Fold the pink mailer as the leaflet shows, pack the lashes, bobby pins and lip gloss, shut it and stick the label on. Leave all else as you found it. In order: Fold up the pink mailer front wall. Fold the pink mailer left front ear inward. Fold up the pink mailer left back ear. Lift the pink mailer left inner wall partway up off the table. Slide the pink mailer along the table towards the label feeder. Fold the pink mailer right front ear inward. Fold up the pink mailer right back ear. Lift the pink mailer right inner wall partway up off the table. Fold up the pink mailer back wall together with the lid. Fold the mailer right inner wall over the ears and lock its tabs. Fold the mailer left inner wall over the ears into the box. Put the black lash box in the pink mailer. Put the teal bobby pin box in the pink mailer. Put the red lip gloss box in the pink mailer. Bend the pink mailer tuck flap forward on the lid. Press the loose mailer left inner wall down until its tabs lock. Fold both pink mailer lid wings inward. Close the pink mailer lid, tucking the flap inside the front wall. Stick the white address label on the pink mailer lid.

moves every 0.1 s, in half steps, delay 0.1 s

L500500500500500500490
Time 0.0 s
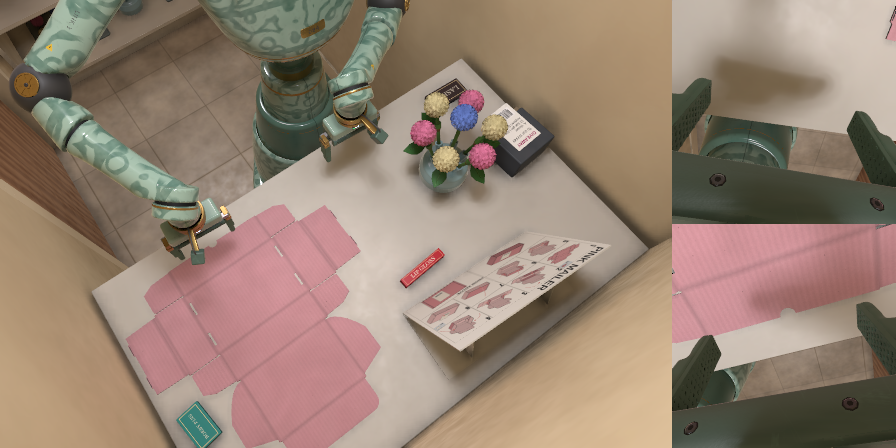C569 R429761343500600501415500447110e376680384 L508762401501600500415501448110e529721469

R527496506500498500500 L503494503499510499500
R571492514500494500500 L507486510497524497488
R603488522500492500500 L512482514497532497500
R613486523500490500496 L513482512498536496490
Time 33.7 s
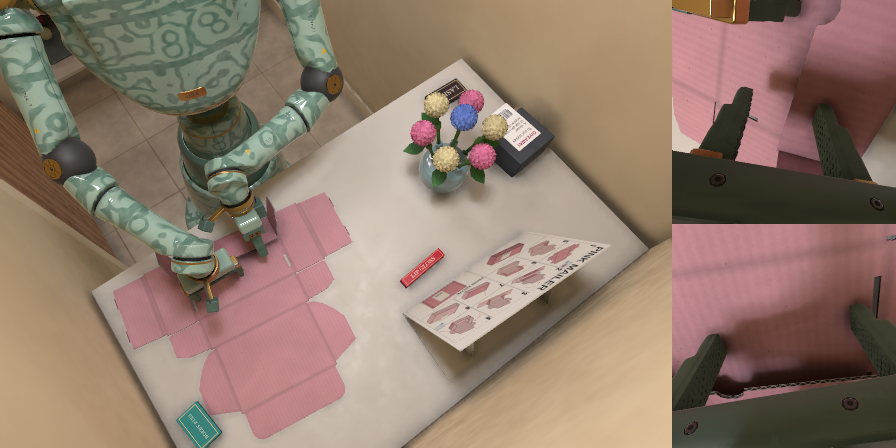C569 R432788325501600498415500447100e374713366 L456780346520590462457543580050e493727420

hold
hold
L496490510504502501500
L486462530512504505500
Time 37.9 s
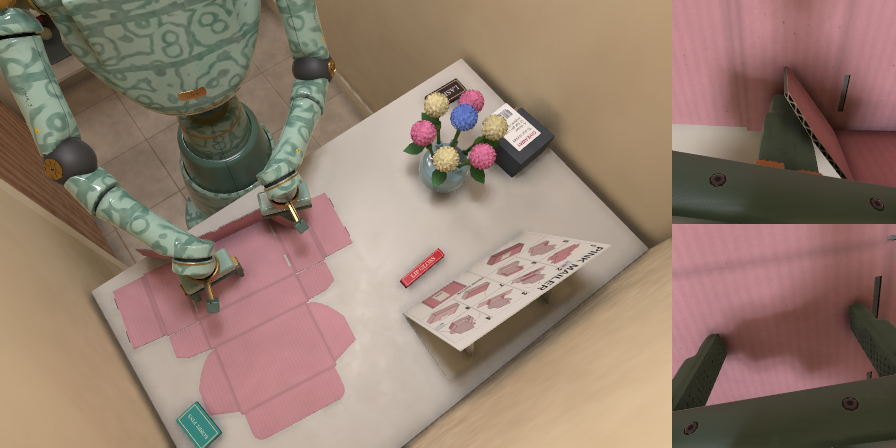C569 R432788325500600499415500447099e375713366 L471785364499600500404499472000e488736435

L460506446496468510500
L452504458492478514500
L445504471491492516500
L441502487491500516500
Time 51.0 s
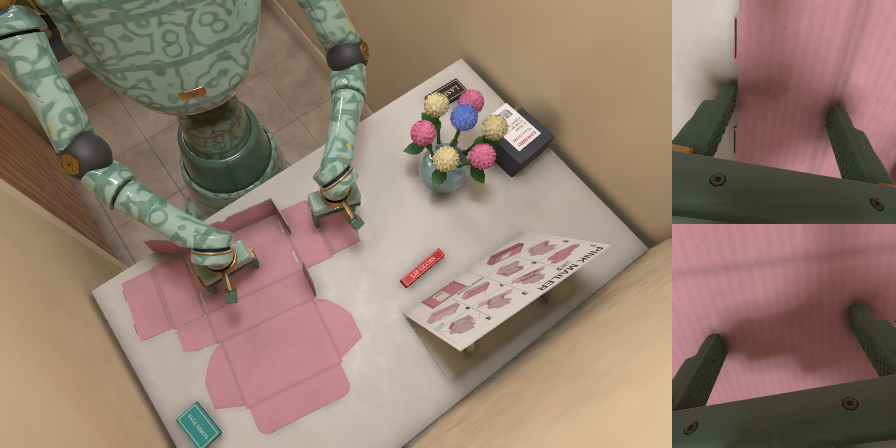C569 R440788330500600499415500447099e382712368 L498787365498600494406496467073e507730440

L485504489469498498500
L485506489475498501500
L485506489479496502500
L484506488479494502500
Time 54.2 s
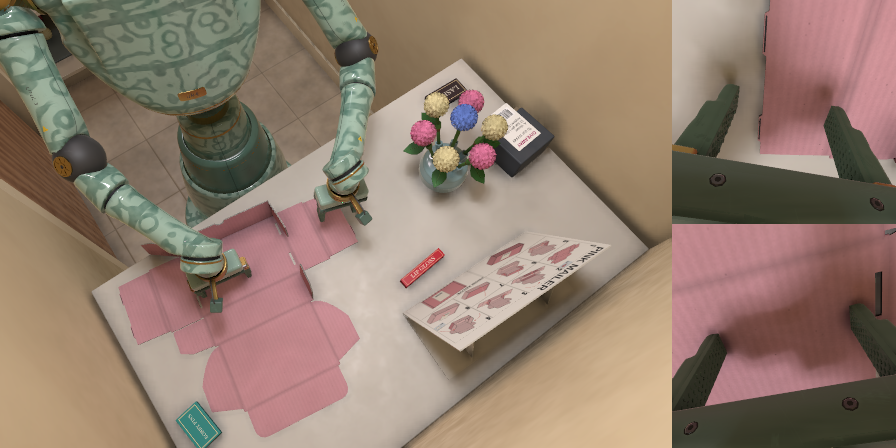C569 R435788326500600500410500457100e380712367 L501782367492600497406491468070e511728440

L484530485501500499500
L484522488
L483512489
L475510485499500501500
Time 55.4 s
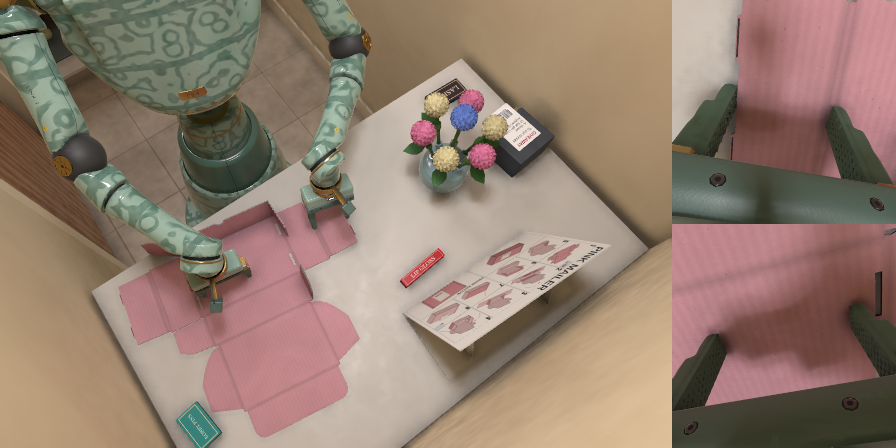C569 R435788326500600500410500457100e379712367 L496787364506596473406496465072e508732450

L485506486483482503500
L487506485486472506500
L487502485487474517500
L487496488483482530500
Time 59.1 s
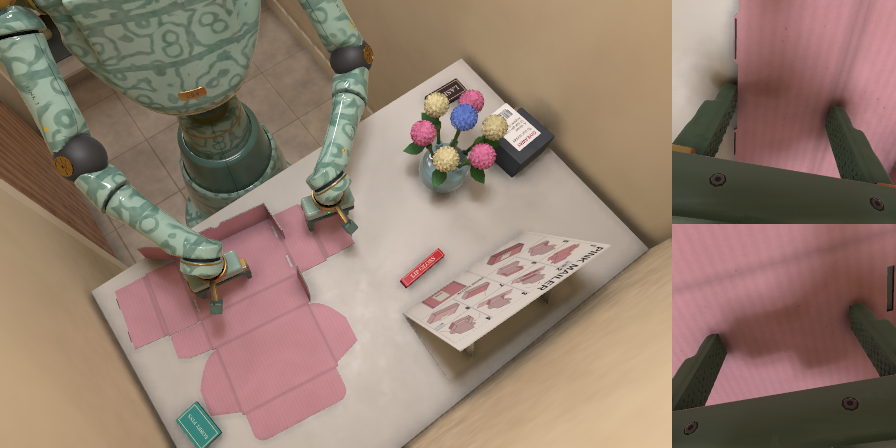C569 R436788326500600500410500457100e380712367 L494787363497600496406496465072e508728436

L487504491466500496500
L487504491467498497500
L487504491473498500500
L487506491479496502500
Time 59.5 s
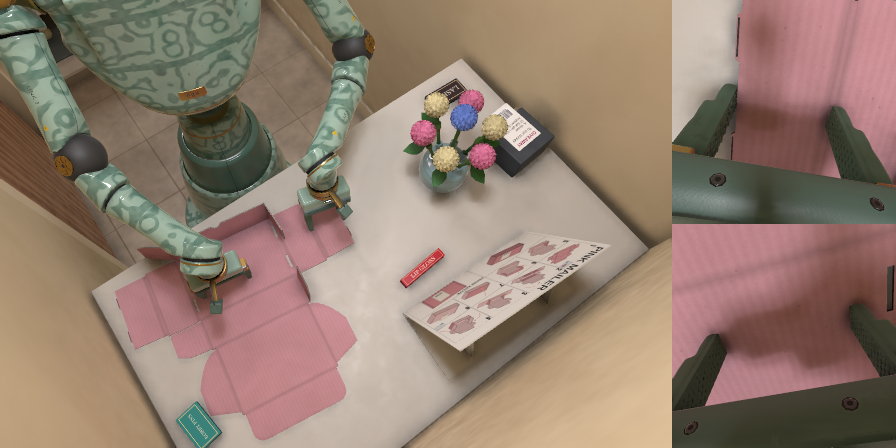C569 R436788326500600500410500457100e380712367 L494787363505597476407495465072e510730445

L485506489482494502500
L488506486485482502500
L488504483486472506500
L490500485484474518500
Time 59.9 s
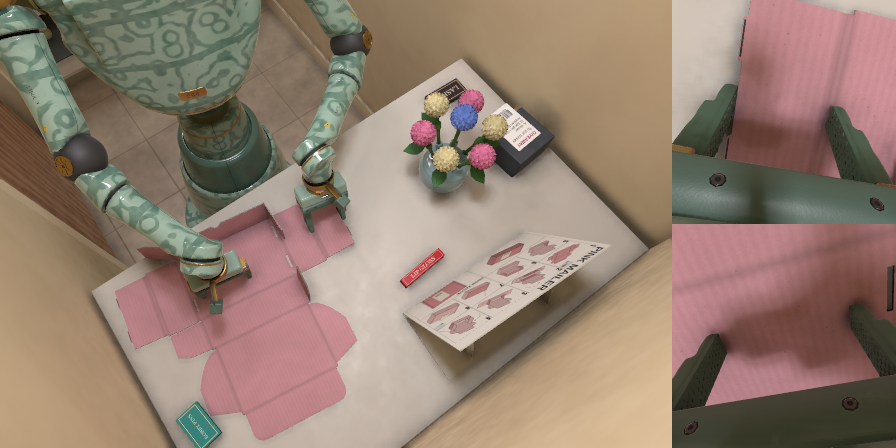C569 R436788326500600500410500457100e380712367 L495786362511593466410495456072e508732450

L490496488483480530500
L487488491483490539500
L486480492487500543500
L484476494493506537500
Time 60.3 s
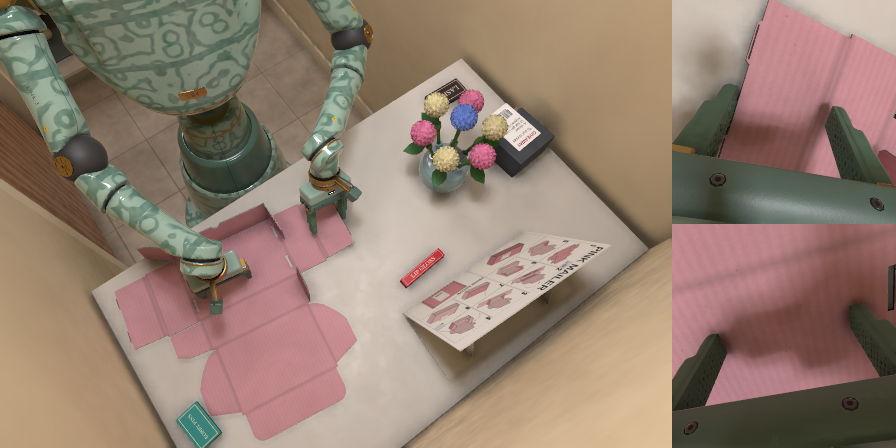C569 R436788326500600500410500457100e380712367 L494784361500591458418476448071e509732454

R500502497 L504506498502498489500
hold
R497502497
R497502500
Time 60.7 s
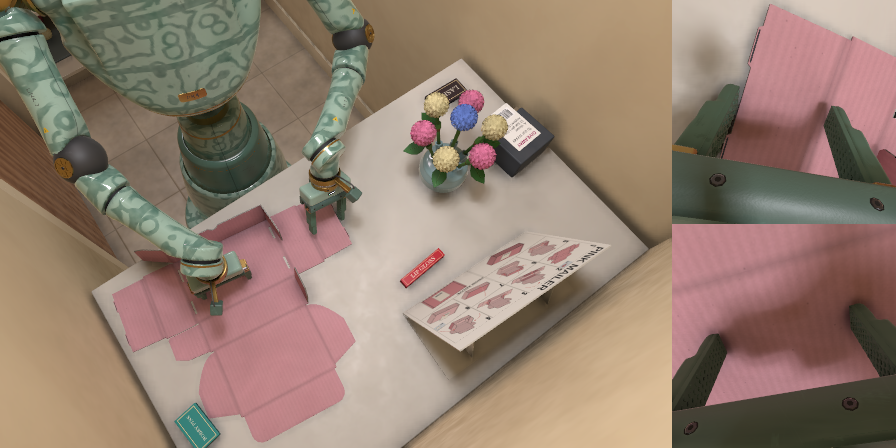C569 R436788325500600500410500457100e380712367 L495784360502591459418478447070e510732454

hold
R499498501 L500498503504504501500
R499490501 L502494504514510499500
R494486497 L503490506523516499500
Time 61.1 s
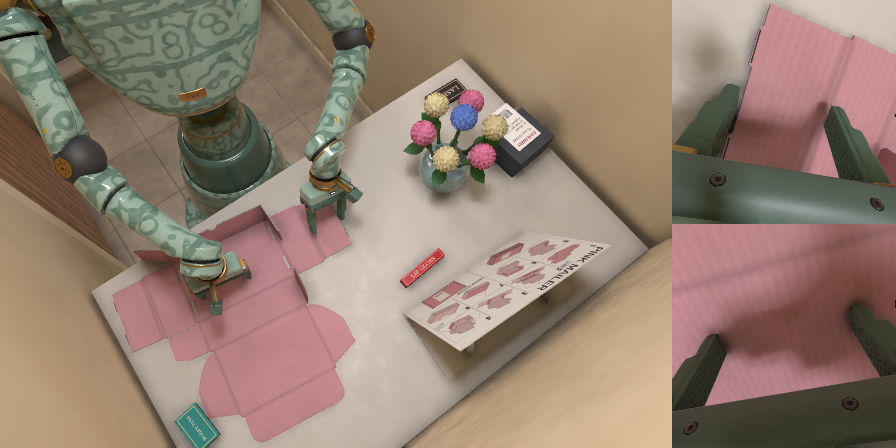C569 R435787325499600500410500457100e379712367 L495784361500593462416479449070e510731452

R485490489499498499500 L503490508527518500500
R478504485500496500500 L503490508528520502500
R484522491 L505494510528520502500
R496530496 L506498511527520503500
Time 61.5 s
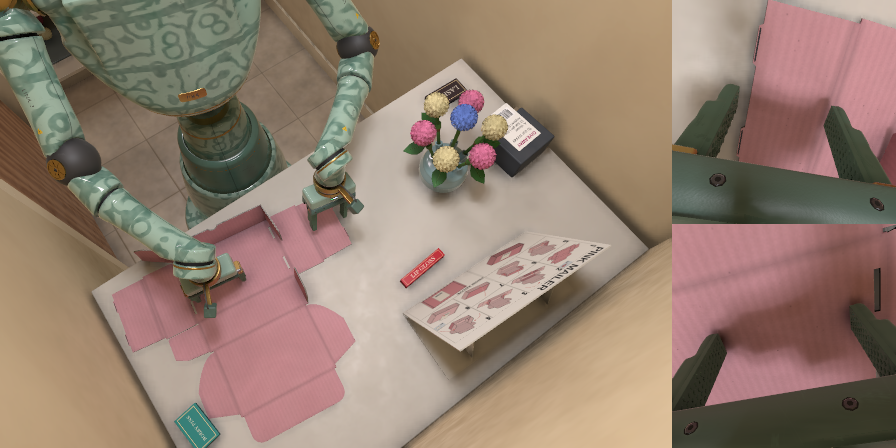C569 R432787323500600500411500455100e377712366 L495782362496598479411487457070e512729446

R500520500 L506502511527520503500
R499522501 L506504508524518503500
hold
hold
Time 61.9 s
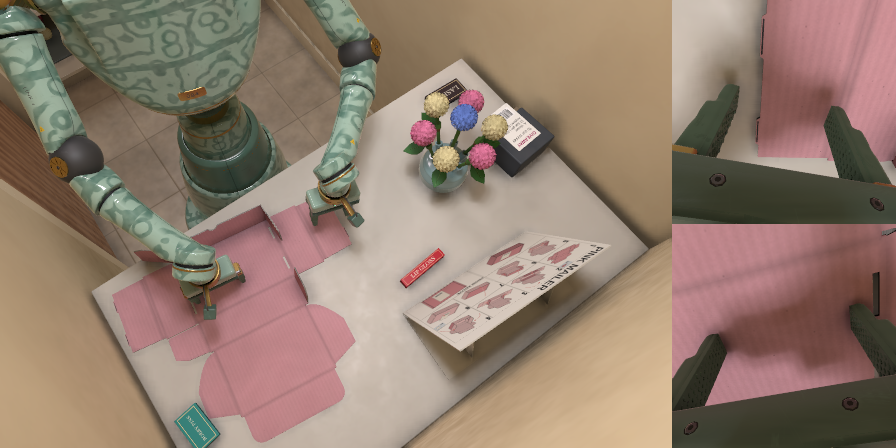C569 R432788323500600500411500455100e379712366 L497782365493600497406492467070e513726438

hold
hold
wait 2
L494518492
L488530486503498500500
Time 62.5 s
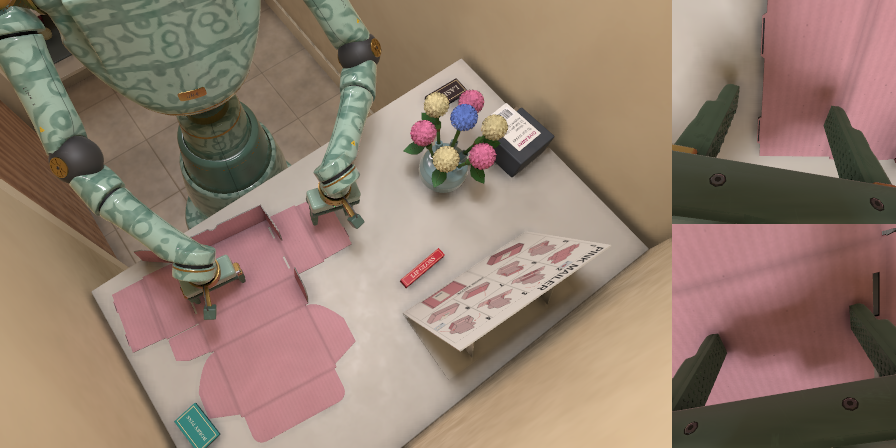C569 R432788323500600500411500455100e379712366 L497782365493600497406492467070e512726437

L485530486
L488520489
L483514489
L478510485499500501500
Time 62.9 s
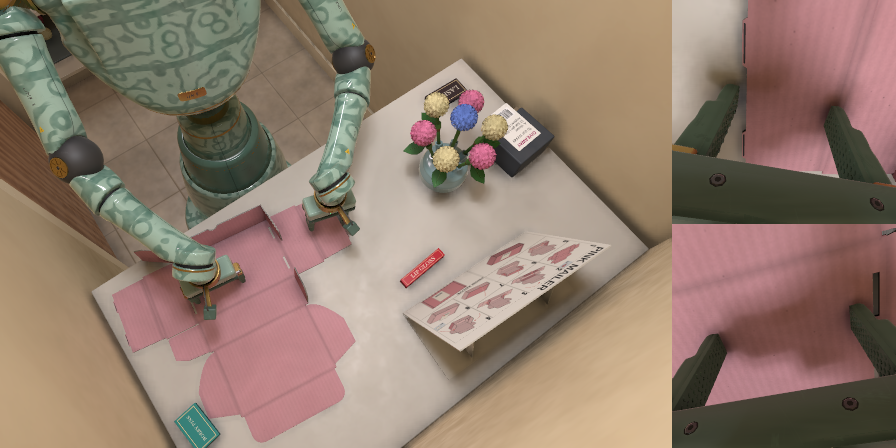C569 R432788323500600500411500455100e379712366 L494787363493600498406493466070e509727435

L477510487492500500500
L483508489483500501500
L487506491473500497500
L487506491466500496500
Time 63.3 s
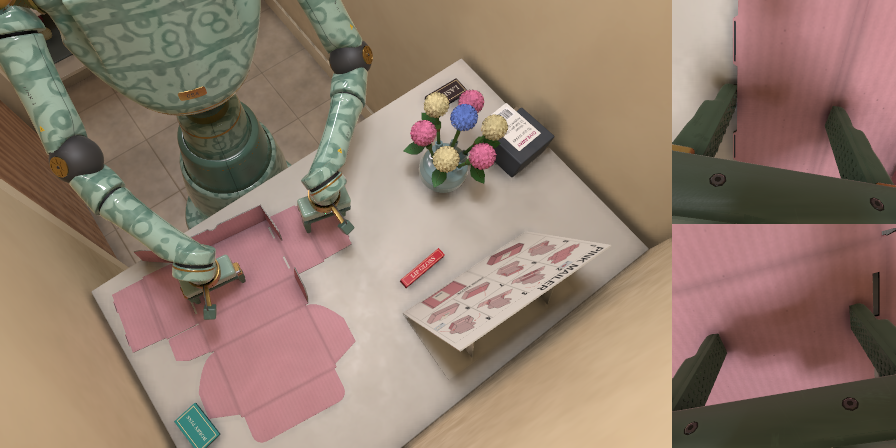C569 R432788323500600500411500455100e379712366 L493787362498600494406496465072e508728436

L487506491470498497500
R501522501501500499500 L485506489476496500500
L485506489479496502500
L485506489479494502500
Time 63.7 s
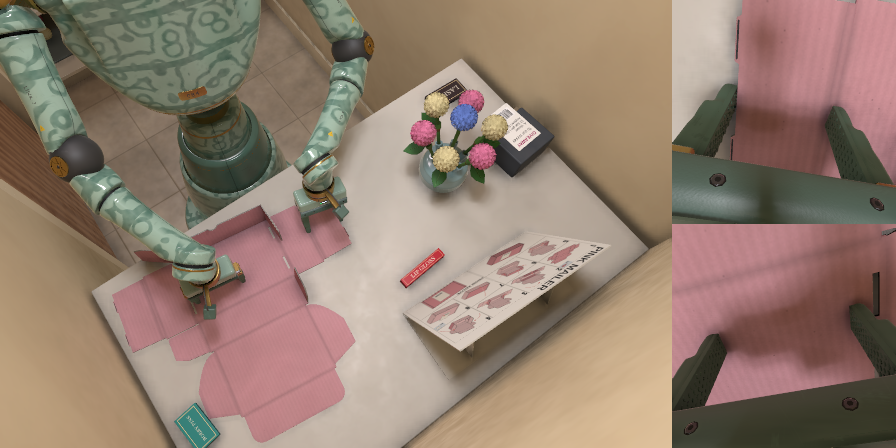C569 R432788323500600500411500455100e379712366 L493787362506597475407496464072e509730444

L485506486482482502500
L488506483486472506500
L490502485485474519500
L490496488483480530500
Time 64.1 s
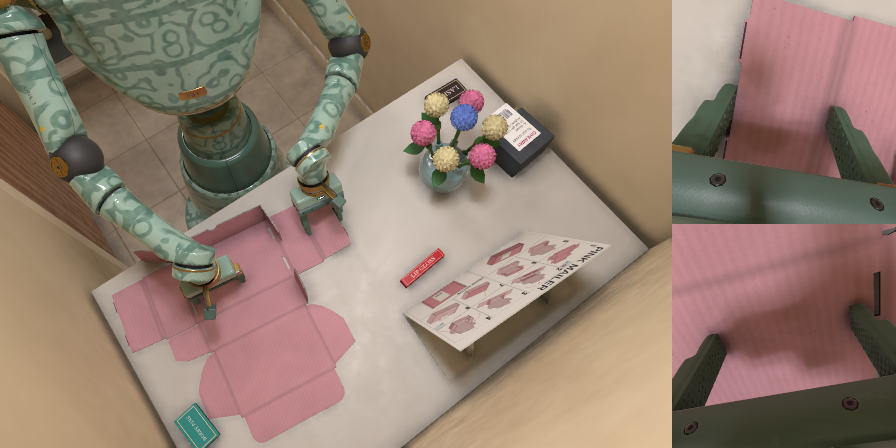C569 R432788323500600500411500455100e379712366 L493786361513593465412495453072e507732448

L487488491485490540500
L486482492487500543500
L483478492492506539500
R498502496500500500500 L506506497504498487500
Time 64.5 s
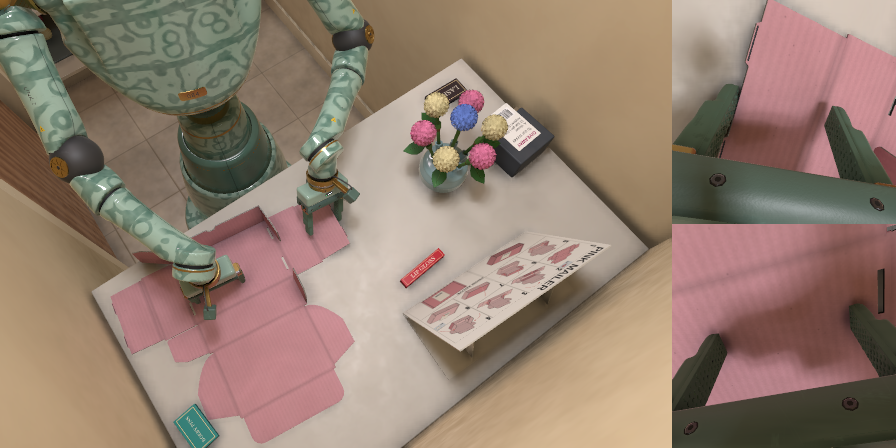C569 R432788323500600500410500455099e378712366 L492784360496590457419472448070e510731453

L507516498506496476500
hold
hold
hold
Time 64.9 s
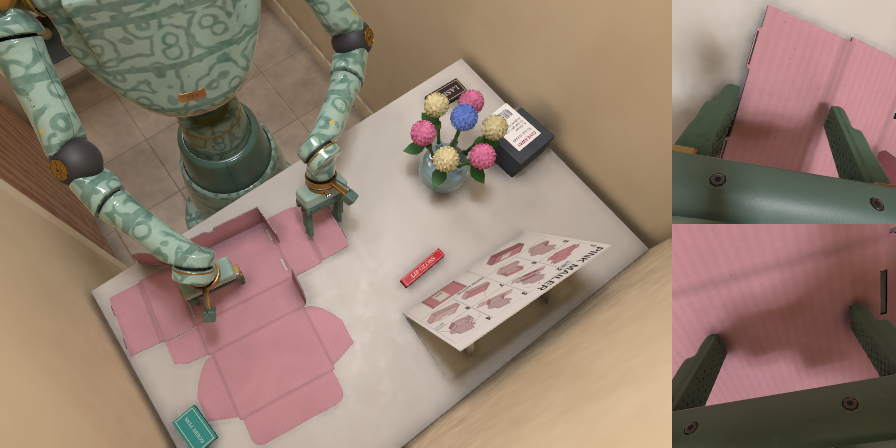C569 R432788322500600500410500455100e379712366 L493785359502591459418478447070e509731452

R500510503
R499518501 L500500500499500501500
L500498500497500509500
R499520501 L501494499495500514500
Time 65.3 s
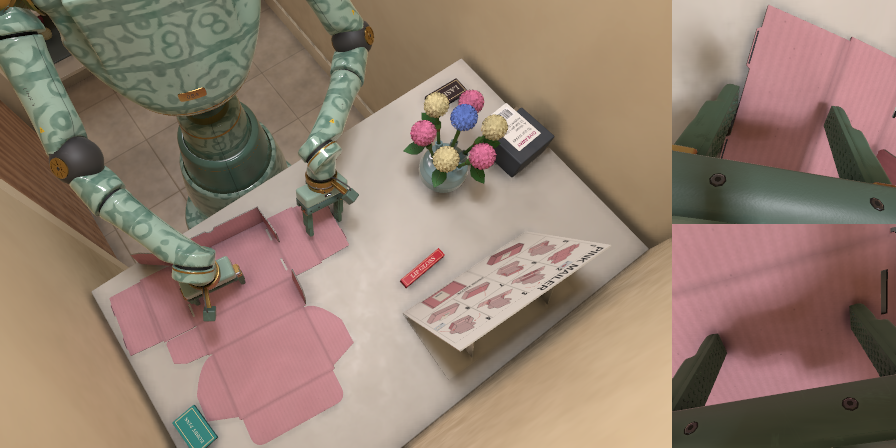C569 R432788322500600500410500456100e379711366 L493784360501591458418477447070e510731452

L500492497494498519500
L500492497492500520500
L498492496495502520500
L497490494496504519500
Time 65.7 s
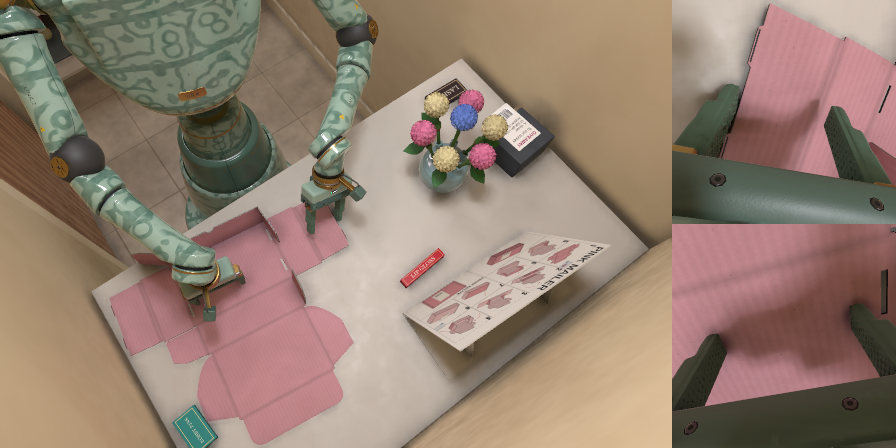C569 R432788322500600500410500456100e379711366 L493783360491588454422465448070e512730455

L496488496498506520500
L494488495498508520500
L491488495501510520500
L490486493502510518497
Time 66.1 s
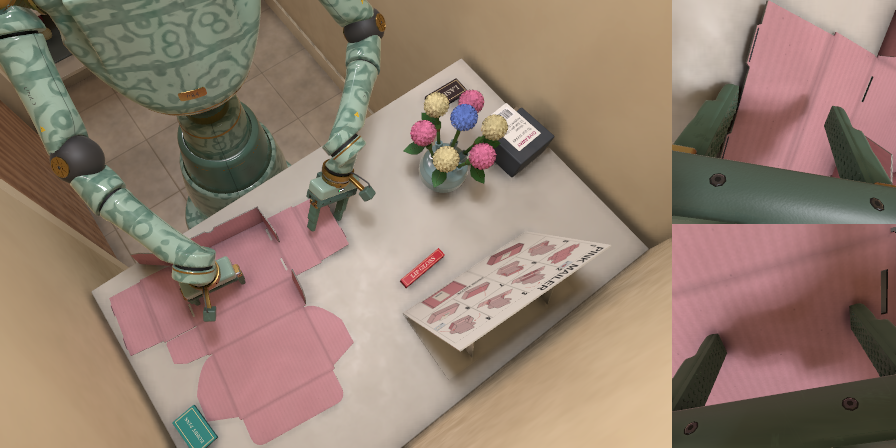C569 R432788322500600500410500455100e379711366 L493780360477586454425454452070e516727456

L487484493502512518500
L486486495505514518492
L484486494512518514500
L481486494520520508500
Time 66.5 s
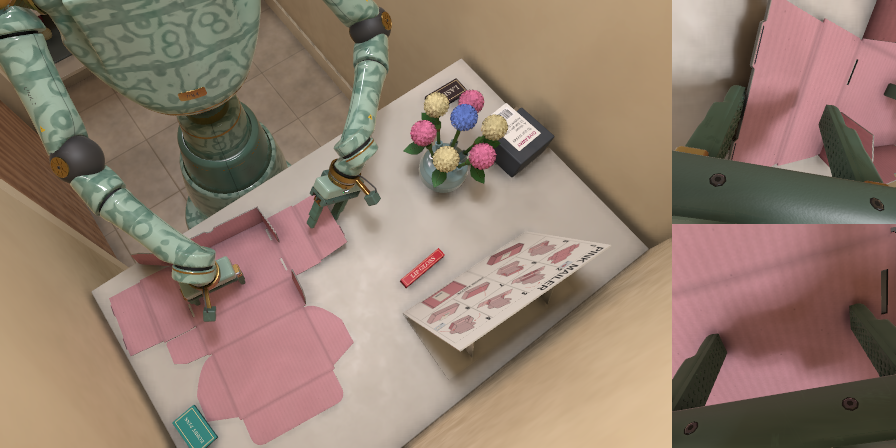C569 R432788322500600500411500455100e379711366 L491777360464583458427447457061e519725454

L486488495516516504500
hold
L498500496
hold
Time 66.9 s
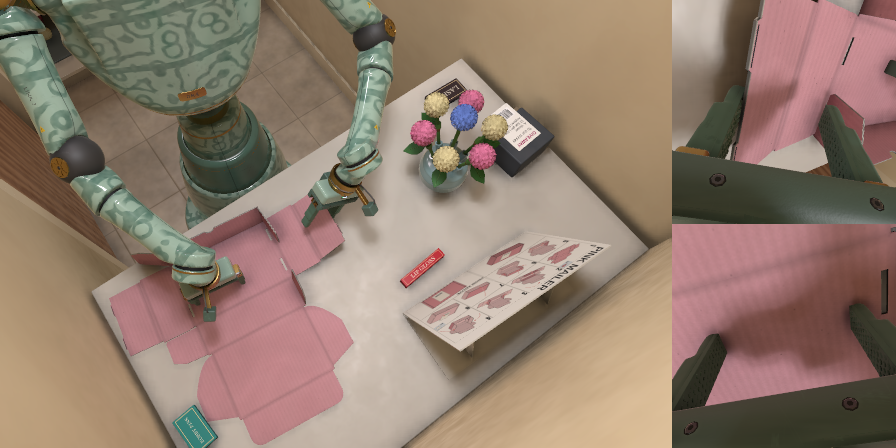C569 R432788322500600500411500455100e379711366 L489775360457585470425448459060e521723447

L498500496501500499465
L496500496511504491500
L491498497522508482460
L487498493524508474483
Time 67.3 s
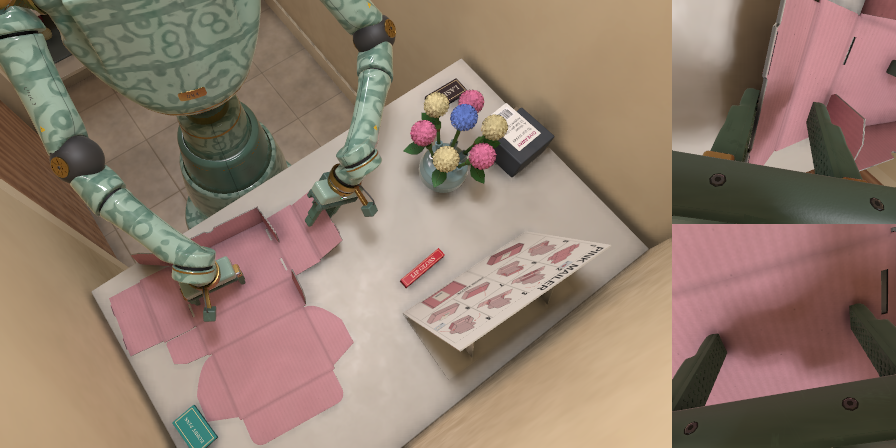C569 R432788322500600500411500455100e379711366 L489775360459587473423451459026e521722446

L485496489521504468484
L485496489520500464500
R501502499 L501500499495500509500
hold
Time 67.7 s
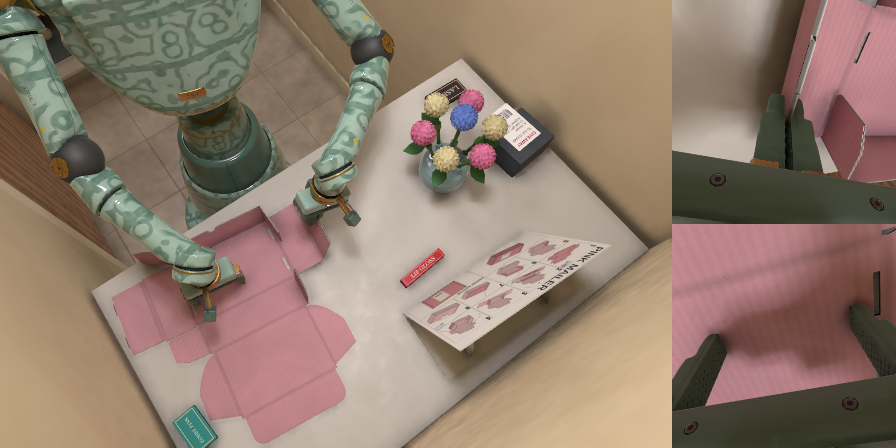C569 R432788322500600500411500455100e379711366 L486774358478597489414475455002e519720433

L510504504491500516500
R500502500
R500500500
hold
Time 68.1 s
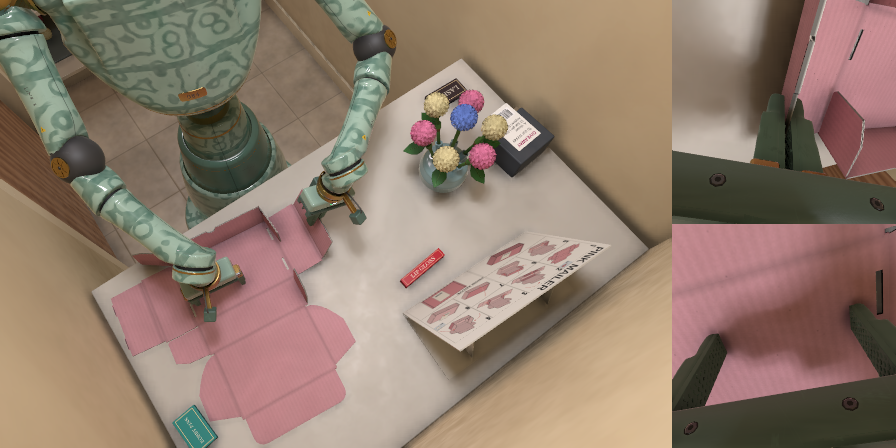C569 R432788322500600500411500455100e379711366 L486774359467593483418462458002e521721439

R501504501 L501500501501500499510
R500510503 L500500503500500500504
R499516501 L500502500500498500513
R499518501 L506506500497498503500
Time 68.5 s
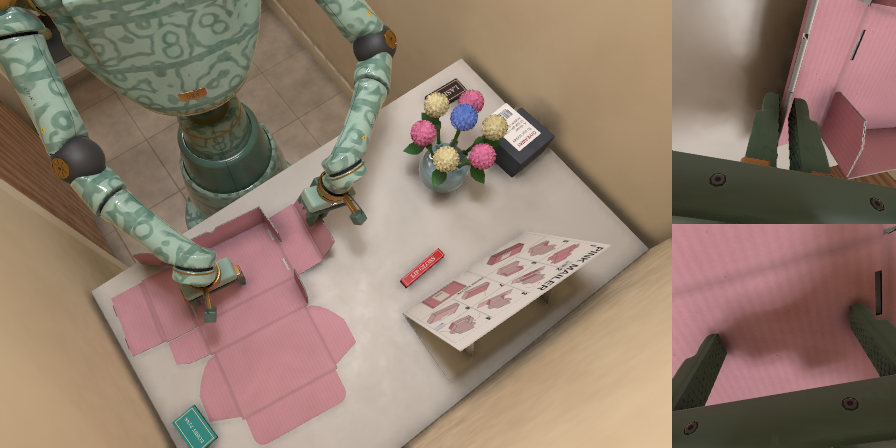C569 R432788322500600500411500455100e380711366 L486774359467593483418463458004e521720439

L508506497500498500500
L500502494508500488484
L488496489516500474475
L484496488518500465500
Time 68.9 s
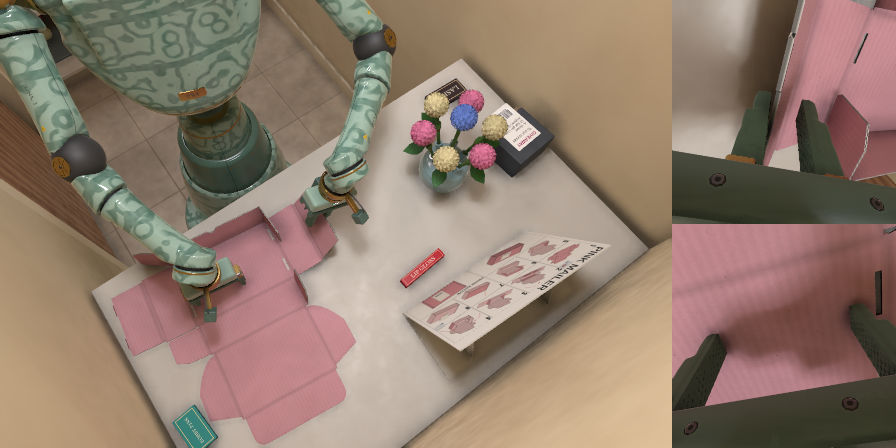C569 R432788322500600500411500455100e380711366 L487775359469594484417465456009e520720438

L485496489518500465500
L485496489516500471500
L487492491511500480500
L491484492501500496500
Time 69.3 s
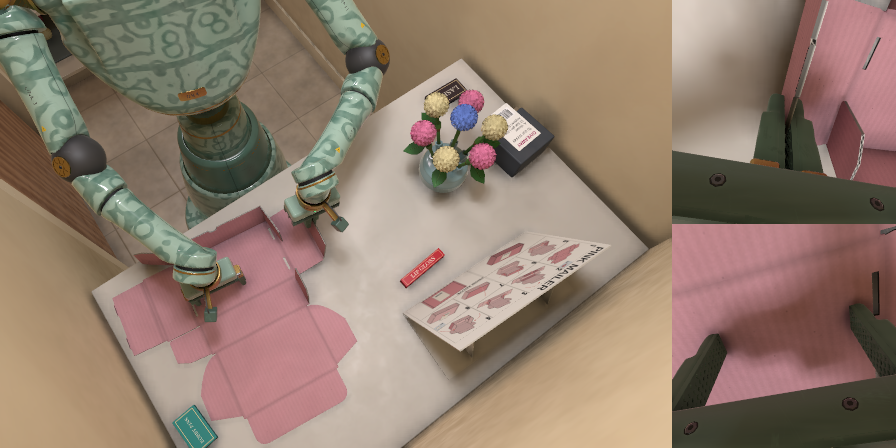C569 R433788322500600500411500455100e380711366 L485773357492600496412491453002e516718426

L497478494492500512500
L497468494488500522500
L495462493487500523500
L490460490489498517500
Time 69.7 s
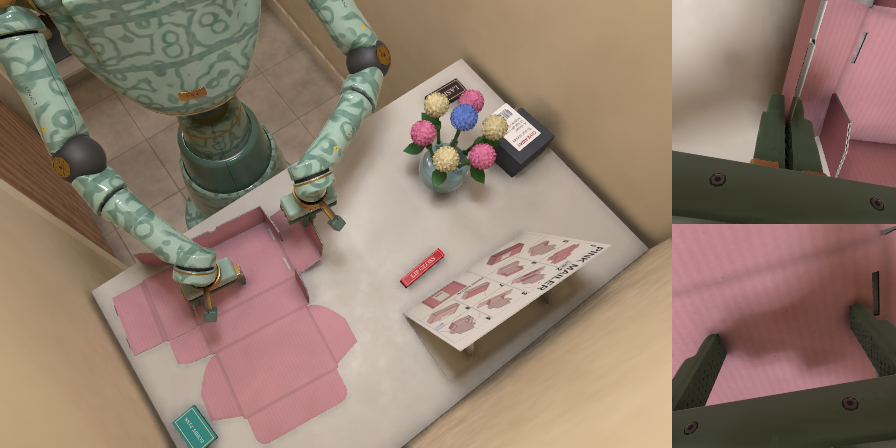C569 R433788322500600500411500455100e380711366 L483769357487599494412486454002e518717426

L484458488495498512500
L474458484e492494482
L465460479501500499500
L459468476507500490500
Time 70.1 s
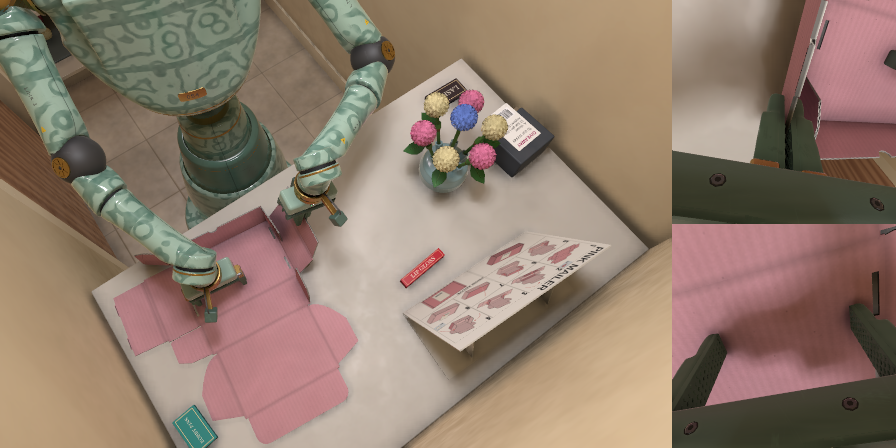C569 R433787322501600501411501455100e380711366 L478761354478597489414475455002e517716425

L464468477508500486500
L478474485
L498492496500500500528
L530510514493500510500
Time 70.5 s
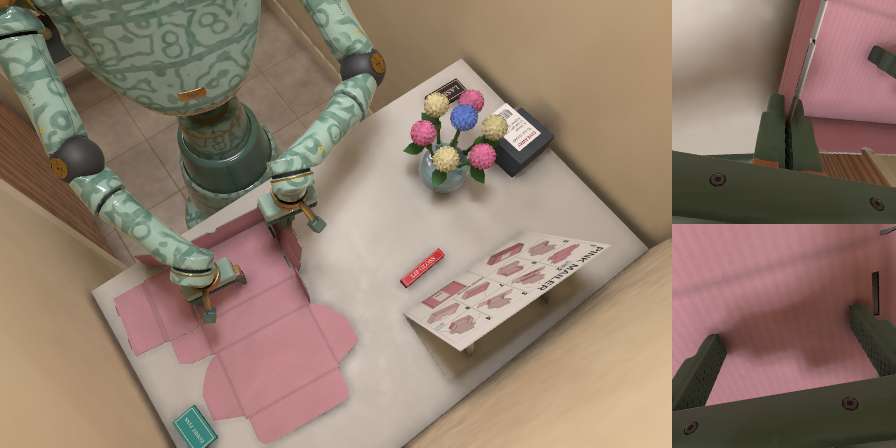C569 R433787322503600502411503455100e379711366 L472757351486599493413484454002e514714418

L549510524492500512521
L536476517503500497500
L512448505509500484500
L501460499508500486500
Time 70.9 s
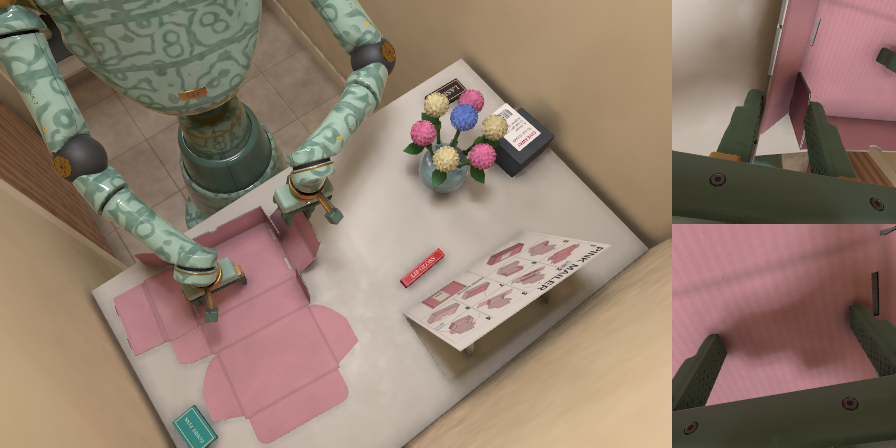C569 R433788322500600500411500455099e381711366 L479754354484598491413482454035e520711421

L501486499
hold
hold
hold
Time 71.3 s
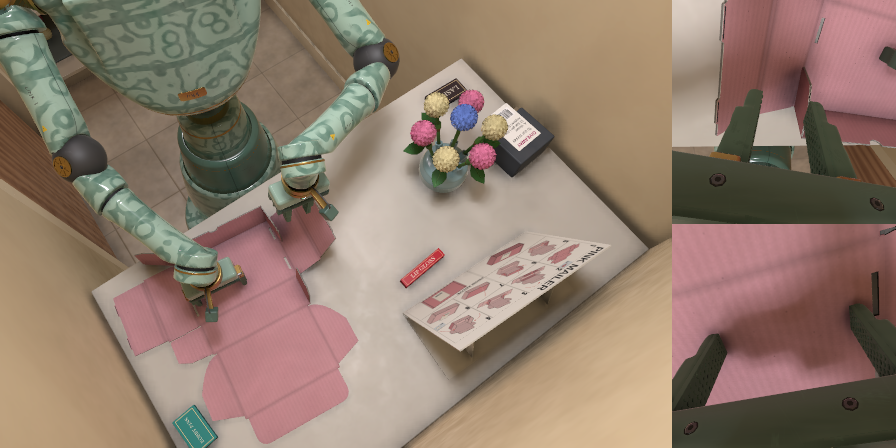C569 R433788322500600500411500455099e381711366 L479751355488599494412487454035e520710420

hold
L498500496
L498498496
hold
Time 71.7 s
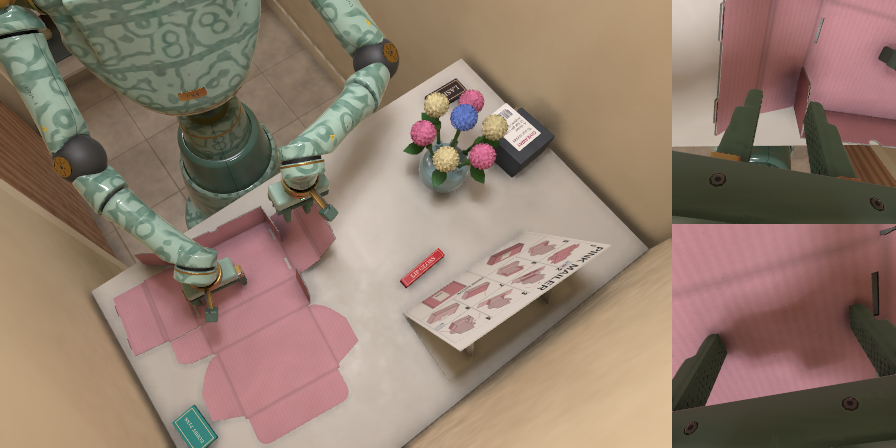C569 R433788322500600500411500455099e381711366 L479751354488599494412487454035e520710420

L499500499
hold
L500502497
L502510472498500496500
L503520435494500489497
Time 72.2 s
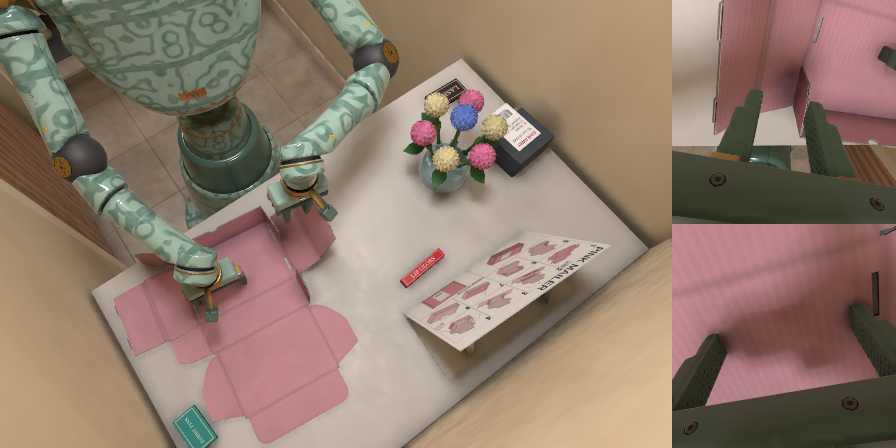C569 R433788322500600500411500455099e381711366 L479751354489599494412487454035e520710419

L504528411491500486500e443508453
L503530405488498486497
L505532406488498486500
L505534406488498483500
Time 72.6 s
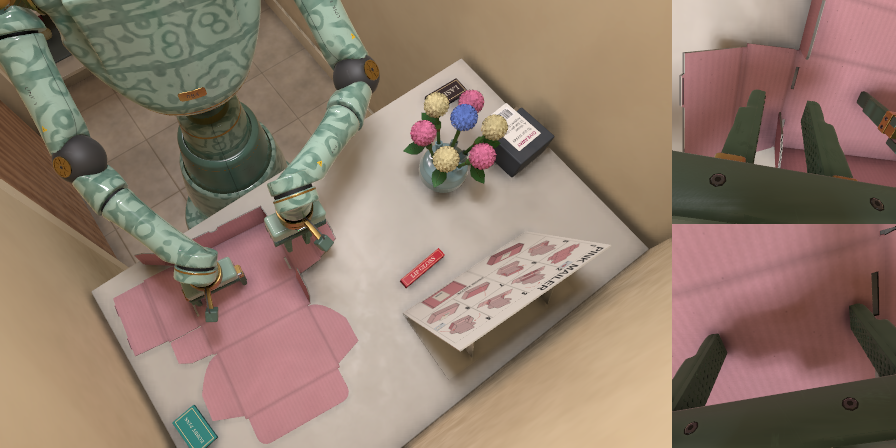C569 R433788322500600500411500455099e381711366 L480757337497599488412492454031e510710411

L505546418488498483500
L507562433487500485500
L508568453488500486500
L507564471490500488500
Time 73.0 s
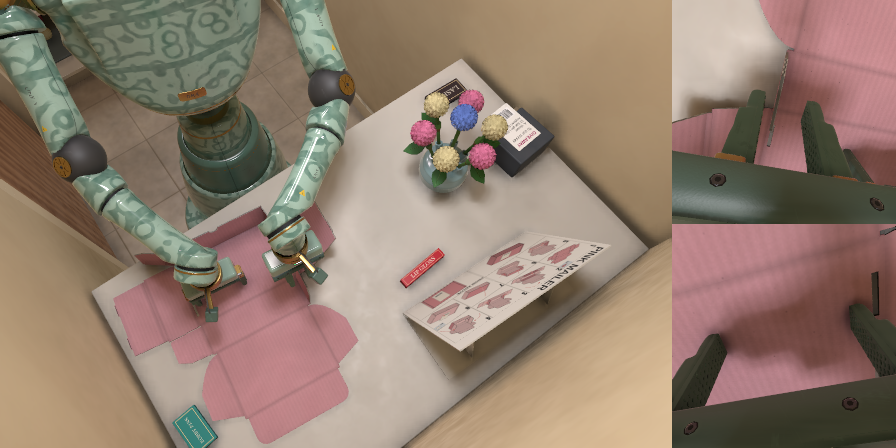C569 R433788322500600500411500455099e381711366 L481767322508598481412498453031e498708401

L505542486
L503520494496500496500
hold
L499502499500500500469
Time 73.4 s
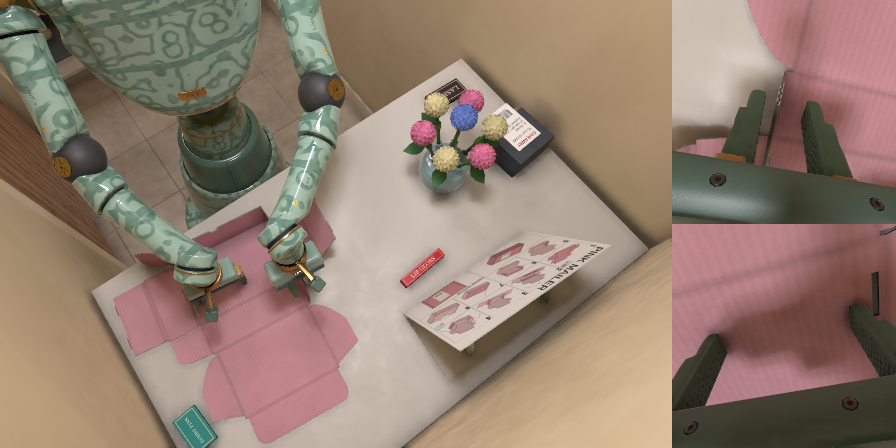C569 R433788322500600500411500455099e381711366 L482774319512597478412500453031e493709400

L500502497
L500502497500500500500
hold
hold
R493494502
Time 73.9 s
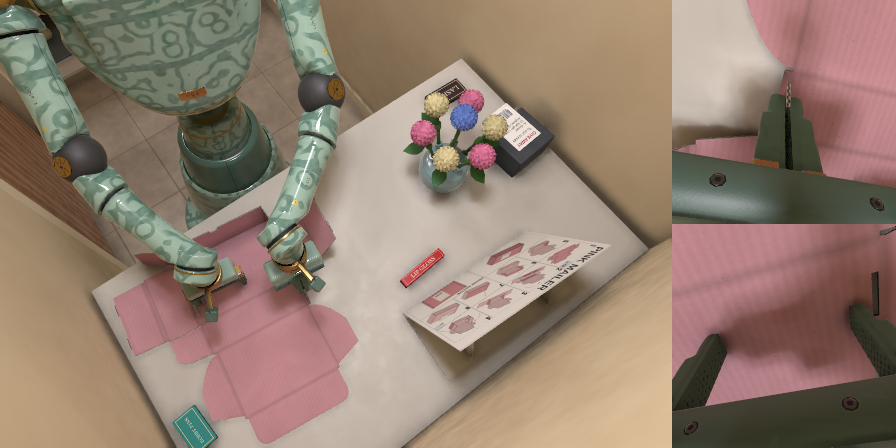C569 R433788322500600500411500455099e381711366 L482774319512597478411500454002e493709400

R493460502
R506450505 L507502504
R518470516 L518502516
R535492530 L535502530
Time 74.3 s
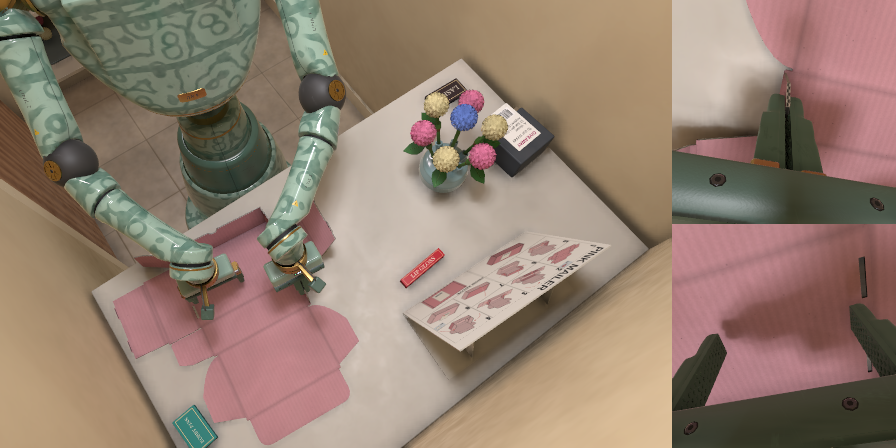C569 R433782322500600500410500455100e376711365 L483774319512597478412500453002e494709400

R545498539 L548502539
R550500543 L554502545
R551500545 L554502545
R553500546 L553502546
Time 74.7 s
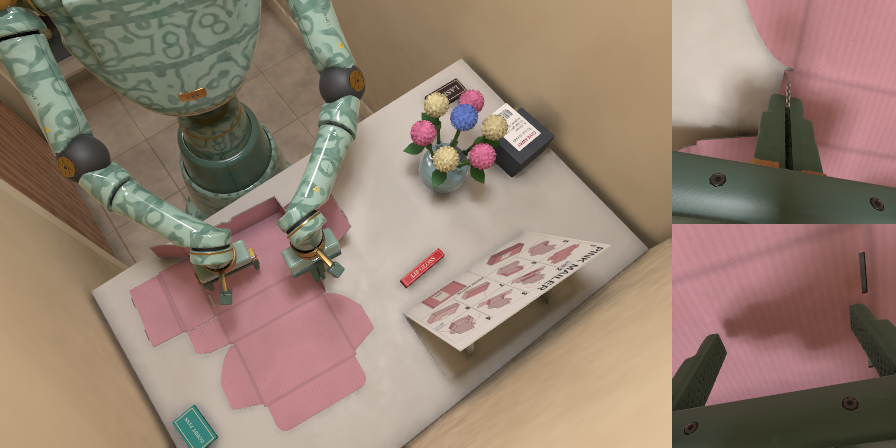C569 R444781331500600500410500455100e383712368 L494774328512597477412500453002e506713410

R553498543 L553502546e553502543
R551500545 L554502545
R551500545 L554502545
R545500539 L545502539
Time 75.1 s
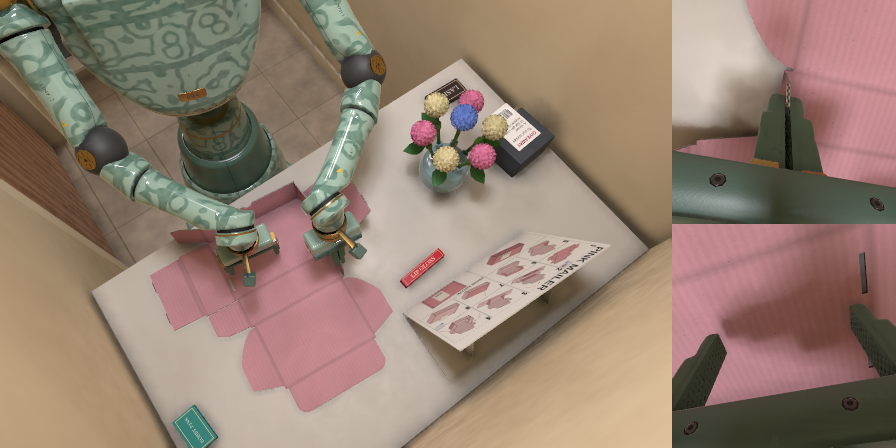C569 R453781339499600500410500455100e389712371 L503774336512597477412500453002e514713417

R535498530 L535502530
R521498519 L520500516
R507500507 L510500507
L501500501
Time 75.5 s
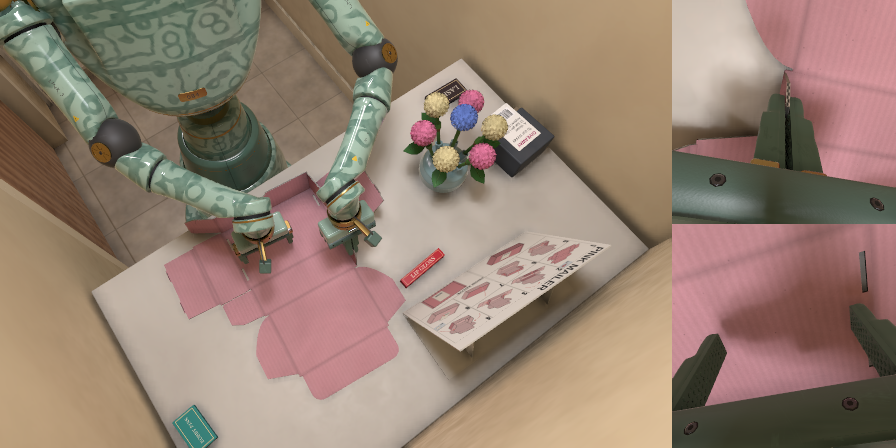C569 R460781345499600500410499455100e396710375 L509774341512597478412500453002e520713423

hold
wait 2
L499500501
L499500504
hold
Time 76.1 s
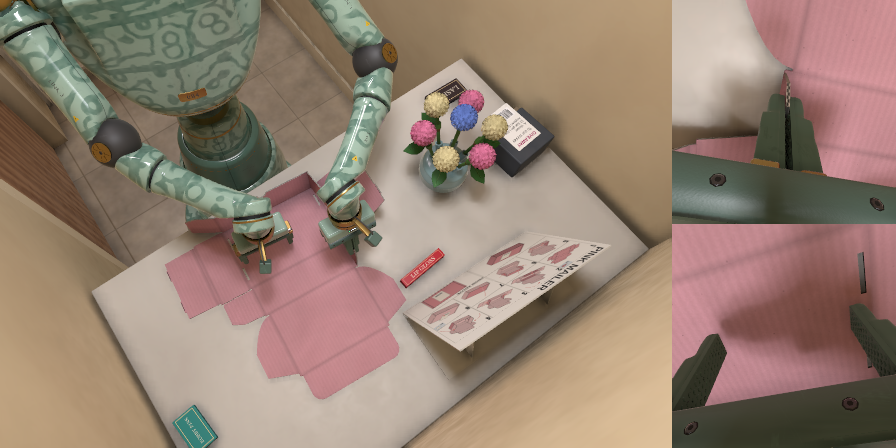C569 R460781345500600500411500455100e396710375 L509774341512597478412500453002e520713423

hold
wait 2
R496500499 L496500499 B500501500
R491500497 L490500496 B500503501
R487500496 L486500495 B500505502
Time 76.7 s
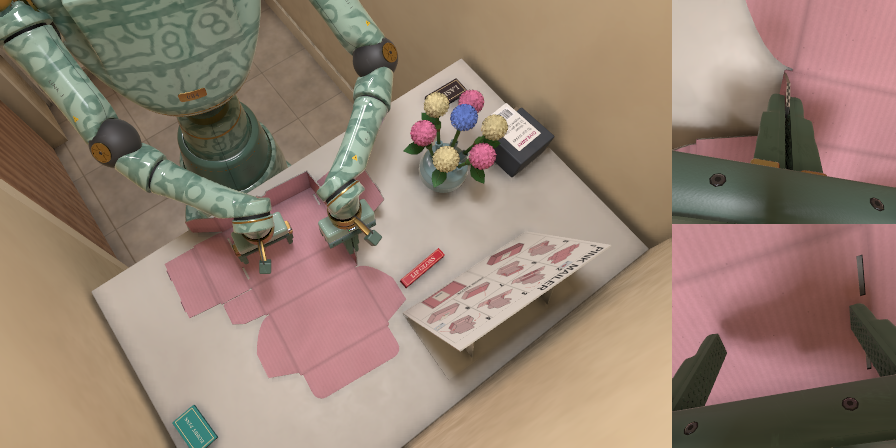C569 R459781344499600500411500455100e396711375 L509774342512597478412501453002e520713424

R484498496500502500500 L483500492 B500506504
R477498495 L478500491500502500500 B501508504
R471500493500502500500 L474500490 B501510505
R471500490500502500500e467508486 L470500486500502500500 B500511505
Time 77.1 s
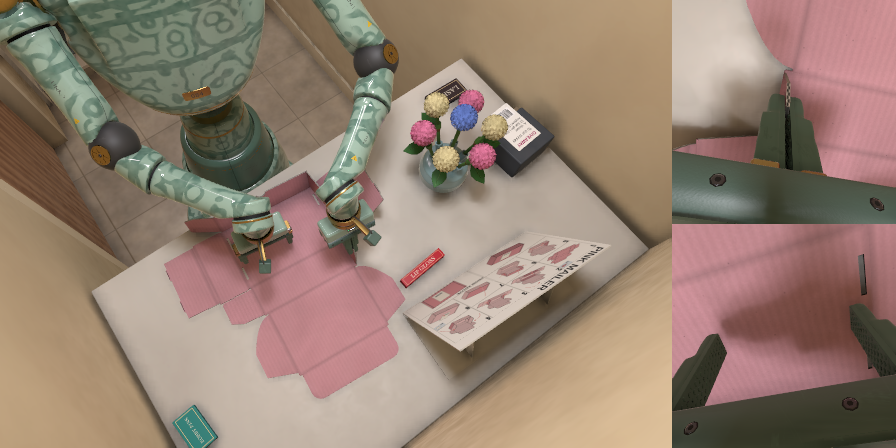C569 R459781345500600500411500455100e395713374 L509774342513597478412501453002e521714423

R468500490500504500500 L467500486499502501500 B500512507
R461498489 L463500484499504501500 B501513507
R459500489501502501500 L460500482500504500500 B501515508
R458500486501504501500 L458500480500504500500 B501516508
